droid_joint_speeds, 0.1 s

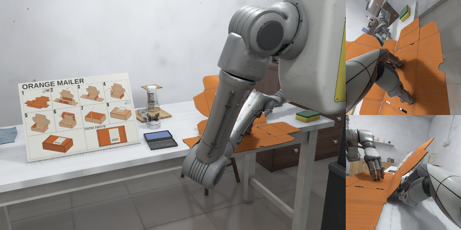R joints 37 32 -26 58 120 -84 -66, 595 -157 773, -36 61 -70, 28 79 55, 0, tips 18 45 133, 26 56 136, 6 53 134, -11 54 131. L joints 9 18 -50 125 6 -77 1, 449 26 767, 18 11 -98, -57 82 -2, 92, tips 10 1 135, 24 -108 136, 6 -107 136, -11 -110 131. Torso joints 719. Base. Camera -555 670 1263, 89 -31 -32, -34 -94 -3

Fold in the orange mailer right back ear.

[0.12, 0.15, -0.39, -0.02, 0.37, 0.16, -0.12, 1.00, 0.000, 0.000, 0.000, 0.000, 0.000, 0.000, 0.000, 0.000, 0.000, 0.000, 0.000, 0.000, 0.01, 0.00, 0.00, 0.02, 0.00, -0.02, 0.00, 0.08, 0.000, 0.000, 0.000, 0.000, 0.000, 0.000, 0.000, 0.000, 0.000, 0.000, 0.000, 0.000, -0.007, 0.000, 0.000, 0.00]
